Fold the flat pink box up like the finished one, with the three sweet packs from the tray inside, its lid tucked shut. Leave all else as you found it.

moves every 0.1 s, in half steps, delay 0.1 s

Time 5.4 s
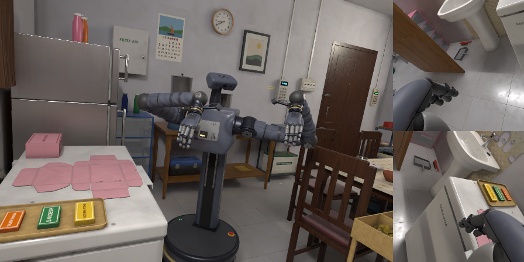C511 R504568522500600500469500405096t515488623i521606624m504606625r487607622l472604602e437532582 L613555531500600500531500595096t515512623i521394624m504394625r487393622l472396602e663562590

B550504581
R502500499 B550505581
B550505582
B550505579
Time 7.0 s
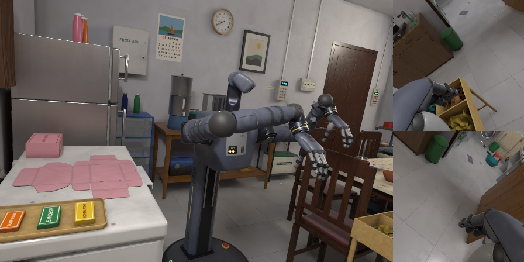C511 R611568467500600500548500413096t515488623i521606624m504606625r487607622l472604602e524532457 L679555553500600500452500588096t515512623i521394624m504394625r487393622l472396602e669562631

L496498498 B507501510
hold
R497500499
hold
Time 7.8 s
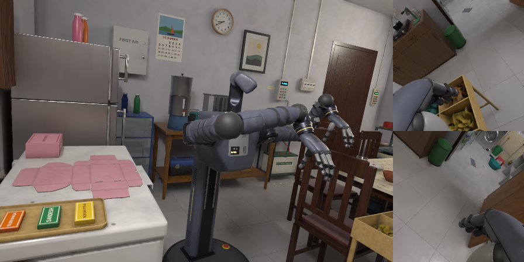C511 R615567466500600500550500414096t515488623i521606624m504606625r487607622l472604602e529532454 L680555554500600500450500586096t515512623i521394624m504394625r487393622l472396602e669562632

hold
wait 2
R500498500 L500498500 B500500500
R500492500e500492500 L500492500e500492500
R500482500e500482500 L500482500e500482500
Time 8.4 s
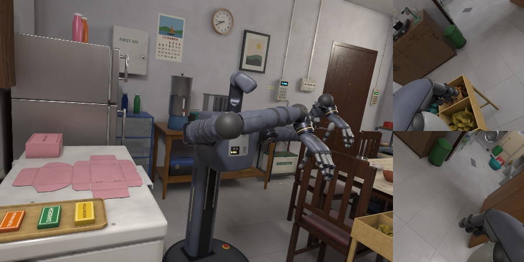C511 R615567466500600500551500414096t515488623i521606624m504606625r487607622l472604602e529532454 L680555554500600500449500586096t515512623i521394624m504394625r487393622l472396602e669562632

R498470501e500470500 L498470501e500470500
R498460501e500462500 L498460501e500462500
R500452500e500456500 L500452500e502456496
R500448500e501452502 L500448500e504452495
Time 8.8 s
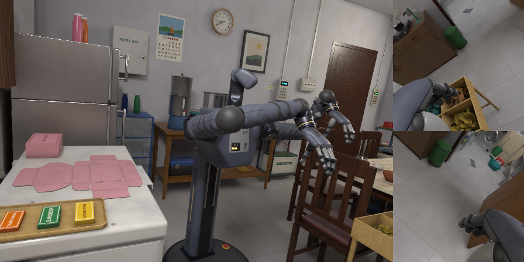C511 R615561467500600500551500414096t515488623i521606624m504606625r487607622l472604602e529526454 L680548554500600500449500586096t515512623i521394624m504394625r487393622l472396602e669556632

R500452500e498454501 L499450498e502452496
R500460500e500460500 L499460498e500458500
R499462498e500462500 L500462500e498462501
R499460498e500462500 L500460500e500462500
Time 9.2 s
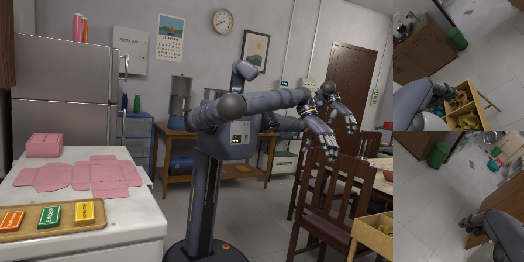C511 R615550467500600500551500414096t515488623i521606624m504606625r487607622l472604602e529516454 L680538554500600500449500586096t515512623i521394624m504394625r487393622l472396602e670546631

R498462501e500462500 L500462500e500462500
R498462501e500460500 L498462501e500462500
R500460500e500460500 L498460501e500460500
R500462500e500462500 L500462500e498460501
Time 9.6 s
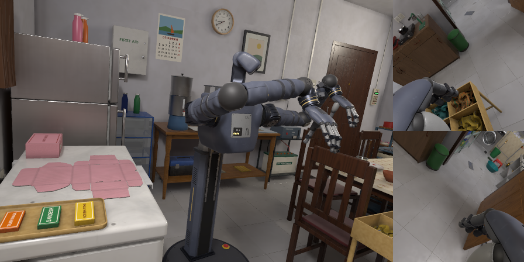C511 R615542467500600500551500414096t515488623i521606624m504606625r487607622l472604602e529507454 L680529554500600500450500586096t515512623i521394624m504394625r487393622l472396602e670537631

R500464500e500462500 L499462498e500462500
R500462500e500462500 L500462500e500462500
R500462500e500462500 L500464500e498462501
R500462500e500462500 L500464500e498462501
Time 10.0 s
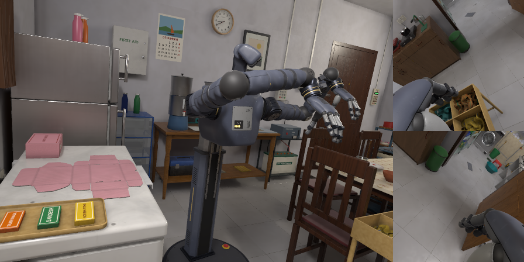C511 R615533466500600500551500414096t515488623i521606624m504606625r487607622l472604602e529499454 L680520554500600500450500586096t515512623i521394624m504394625r487393622l472396602e670528631

R500462500e500462500 L500460500e500462500
R498462501e500462500 L500460500e500462500
R498466501e499464498 L497466499e498464501
R499474498e499468498 L497474499e496468505
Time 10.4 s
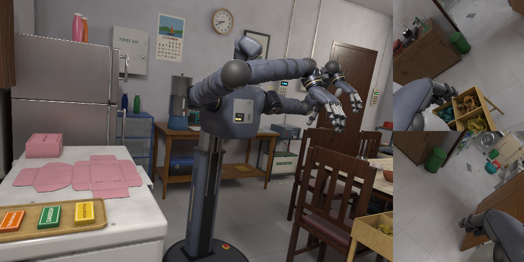C511 R615524467500600500551500414096t515488623i521606624m504606625r487607622l472604602e529490454 L680512554500600500449500586096t515512623i521394624m504394625r487393622l472396602e670520631

R499484498e499478498 L500484500e496480505
hold
hold
L500498500
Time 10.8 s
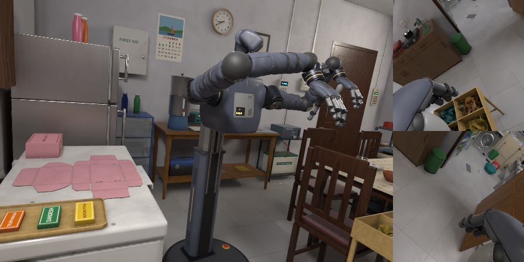C511 R614521466500600500551500414096t515488623i521606624m504606625r487607622l472604602e529485454 L680508554500600500449500586096t515512623i521394624m504394625r487393622l472396602e669515632

hold
hold
hold
B500500496
B500500491
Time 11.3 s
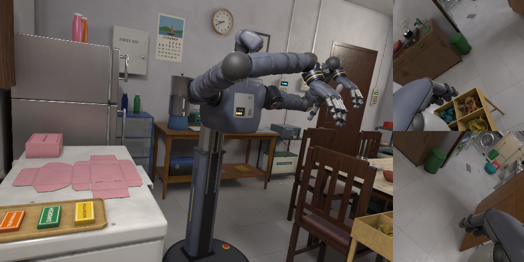C511 R615521466500600500551500414096t515488623i521606624m504606625r487607622l472604602e529485454 L680508554500600500450500586096t515512623i521394624m504394625r487393622l472396602e669515632

B501500485
B501500480
B501500474
L499500498 B501500470
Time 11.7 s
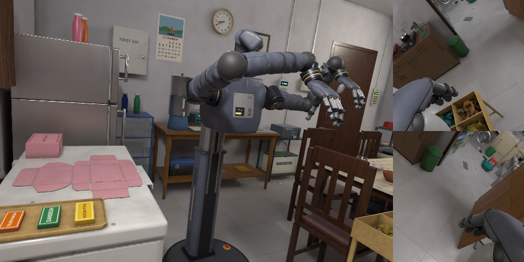C511 R610521464500600500547500412096t515488623i521606624m504606625r487607622l472604602e524485454 L680508548500600500453500588096t515512623i521394624m504394625r487393622l472396602e672515627

B502500465
B502500460
B502500455
R496500498 L498498497 B502500451
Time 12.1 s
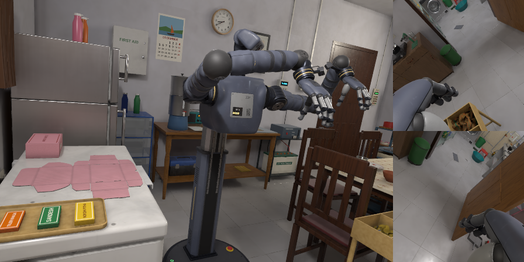C511 R599521457500600500537500407096t515488623i521606624m504606625r487607622l472604602e512485456 L676508533500600500463500593096t515512623i521394624m504394625r487393622l472396602e677515612

B503500447
B503500443
B503500438
B503500435
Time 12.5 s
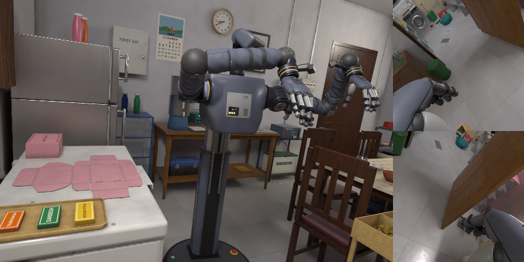C511 R579521448500600500522500402096t515488623i521606624m504606625r487607622l472604602e494485462 L669508511500600500478500598096t515512623i521394624m504394625r487393622l472396602e682515589

B504500432
B504500429
B504500425
L497500499 B504500423
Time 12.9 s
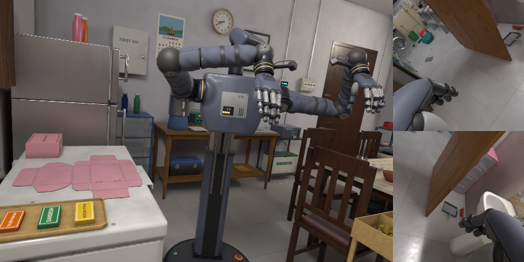C511 R553521442500600500501500400096t515488623i521606624m504606625r487607622l472604602e473485474 L654508485500600500499500600096t515512623i521394624m504394625r487393622l472396602e683515558

B504500421
B504500419
B504500417
B504500416
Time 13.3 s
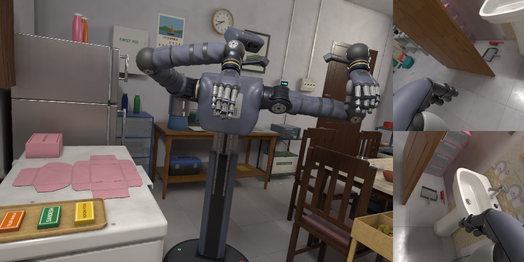C511 R522521442500600500477500403096t515488623i521606624m504606625r487607622l472604602e452485492 L630508459500600500523500597096t515512623i521394624m504394625r487393622l472396602e676515524

B504500415
B504500415
B504500415
B504500415
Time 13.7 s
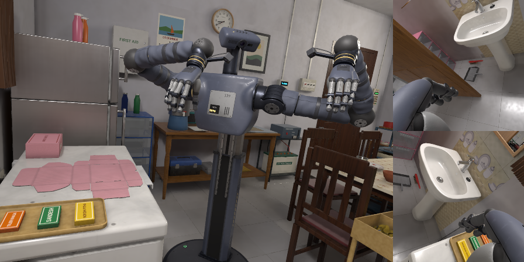C511 R490521450500600500453500412096t515488623i521606624m504606625r487607622l472604602e435485517 L599508439500600500547500588096t515512623i521394624m504394625r487393622l472396602e660515490

B505500415
B505500416
B504500418
B504500420
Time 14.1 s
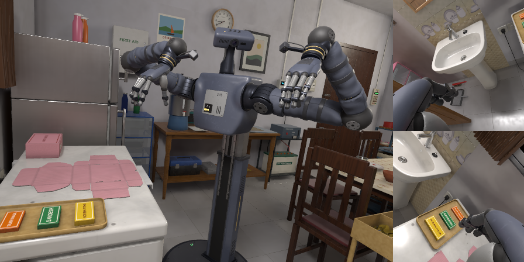C511 R461521467500600500432500427096t515488623i521606624m504606625r487607622l472604602e425485545 L563508428500600500568500573096t515512623i521394624m504394625r487393622l472396602e636515461

B504500422
B504500424
B504500426
B504500429
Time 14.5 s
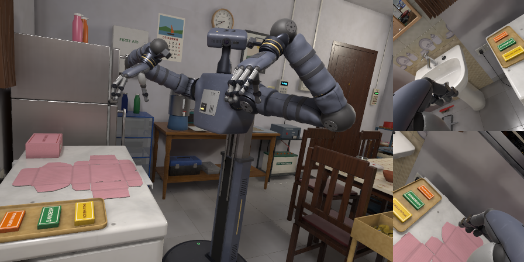C511 R439521488500600500416500446096t515488623i521606624m504606625r487607622l472604602e423485573 L529508426500600500584500554096t515512623i521394624m504394625r487393622l472396602e607515441

B503500433
B503500437
B503500441
B503500445
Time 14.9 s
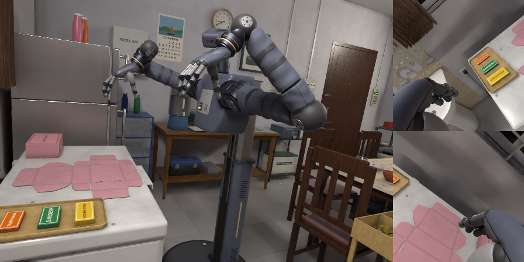C511 R424521511500600500407500464096t515488623i521606624m504606625r487607622l472604602e426485597 L499508432500600500593500536096t515512623i521394624m504394625r487393622l472396602e579515429

L502500499 B503500449
B503500453
B502500458
B502500463
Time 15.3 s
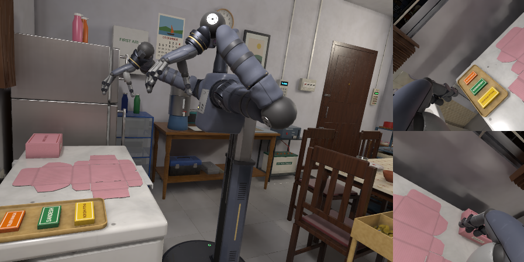C511 R416521530500600500402500480096t515488623i521606624m504606625r487607622l472604602e432485615 L478508439500600500598500520096t515512623i521394624m504394625r487393622l472396602e556515425

R502498499 B502500468
B501500473
L502500499 B501500479
R502500499 B501500484
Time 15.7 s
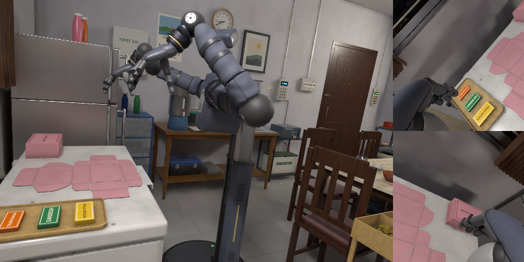C511 R413520542500600500401500490096t515488623i521606624m504606625r487607622l472604602e437485625 L465508446500600500600500510096t515512623i521394624m504394625r487393622l472396602e541515423

L503500498 B501500489
R502500499 L502500499 B500500494
hold
hold
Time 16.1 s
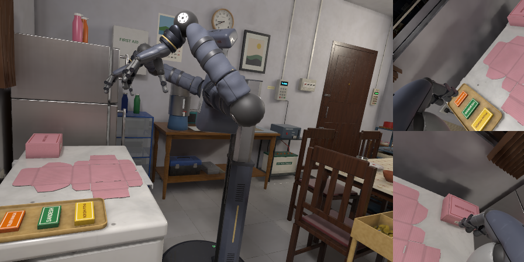C511 R412521547500600500400500494096t515488623i521606624m504606625r487607622l472604602e440485629 L461508449500600500600500506096t515512623i521394624m504394625r487393622l472396602e536515424

hold
hold
hold
B501500504
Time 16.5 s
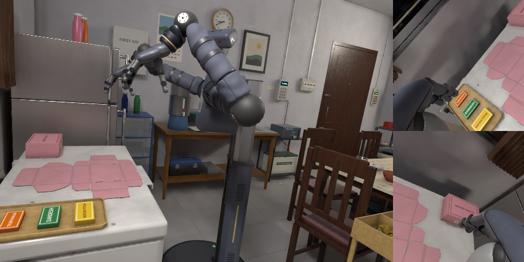C511 R412521547500600500400500494096t515488623i521606624m504606625r487607622l472604602e440485629 L461508449500600500600500506096t515512623i521394624m504394625r487393622l472396602e536515424

B502500515
B503500525
R501500497 B502500523
hold
